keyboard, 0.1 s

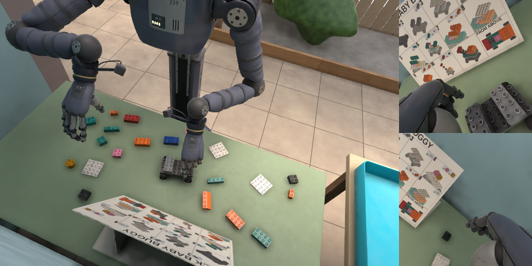R -286 613 463, 0 100 0, -29 0 -96, 96, tips 15 -12 123, 21 106 124, 4 106 125, -13 107 122, -28 104 102. L 15 806 444, 0 100 0, 12 0 99, 67, tips 15 10 124, 15 -101 125, 6 -44 75, -10 -40 66, -21 -39 59. Base. Camera 883, 6 81 59, 100 -8 0

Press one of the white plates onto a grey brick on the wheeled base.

L> d15 r4 s2 q2 x15 thumb 0 -2 0 index 0 2 0
